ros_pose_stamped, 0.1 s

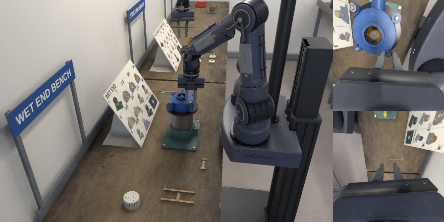R 402 -307 402, 0 0 -100, 99 15 0, 25. L 316 47 221, 0 0 -100, -99 -11 0, 21. Base. Camera 181 1218 888, 18 -84 -52, -98 -19 -3
right_pose: {position: {x: 0.4018, y: -0.3070, z: 0.4018}, orientation: {x: -0.650, y: -0.760, z: 0.000, w: 0.003}}
right_gripper: {position: 0.0249}
left_pose: {position: {x: 0.3160, y: 0.0468, z: 0.2212}, orientation: {x: 0.747, y: -0.665, z: 0.000, w: 0.000}}
left_gripper: {position: 0.0213}
base: {forward: 0.0000, left: 0.0000, turn_left: 0.000}

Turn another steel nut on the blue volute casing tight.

right_pose: {position: {x: 0.4017, y: -0.3069, z: 0.4018}, orientation: {x: -0.650, y: -0.760, z: 0.000, w: 0.003}}
left_pose: {position: {x: 0.3162, y: 0.0468, z: 0.2207}, orientation: {x: 0.763, y: -0.646, z: -0.001, w: 0.000}}
left_gripper: {position: 0.0003}
base: {forward: -0.0001, left: 0.0001, turn_left: 0.000}
